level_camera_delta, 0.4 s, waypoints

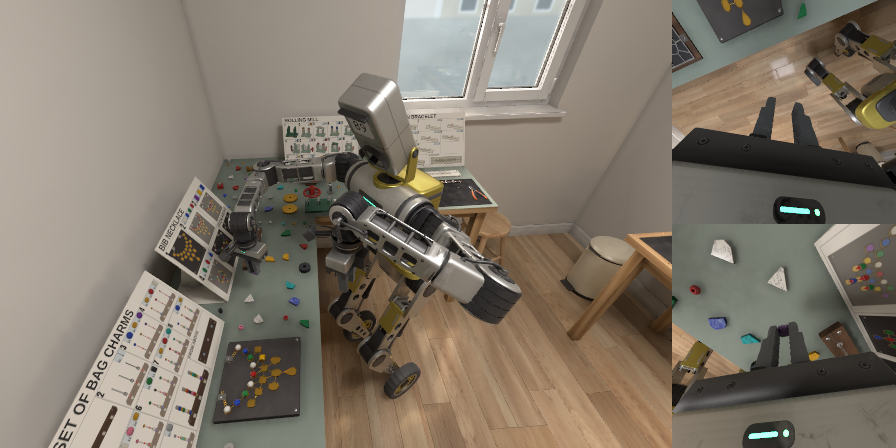R -285 773 715, 1 100 1, -93 1 38, 15. L 20 560 479, 0 100 1, 48 -1 88, 24. Base. Camera 877, -1 63 78, 100 1 0

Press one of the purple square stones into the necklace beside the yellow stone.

R483500462499486501485 L500500500500500500500 B500500500
